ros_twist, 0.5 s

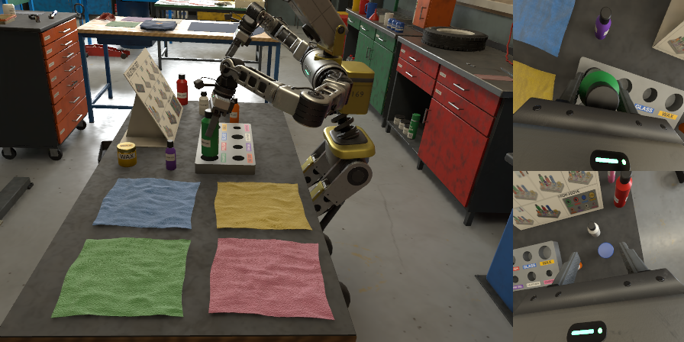R 409 -220 1070, 50 0 -87, 0 -100 0, 72. L 470 307 955, 34 3 -94, 9 -100 0, 54. Base. Camera 422 1596 1474, -8 -89 -46, -100 6 6

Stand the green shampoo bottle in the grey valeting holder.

right_twist: {linear: {x: 0.000, y: 0.000, z: 0.000}, angular: {x: 0.00, y: 0.00, z: 0.00}}
right_gripper: {position: 0.072}
left_twist: {linear: {x: 0.000, y: 0.005, z: -0.009}, angular: {x: 0.00, y: 0.00, z: 0.00}}
left_gripper: {position: 0.049}
cmd_vel: {linear: {x: 0.000, y: 0.000}, angular: {z: 0.000}}
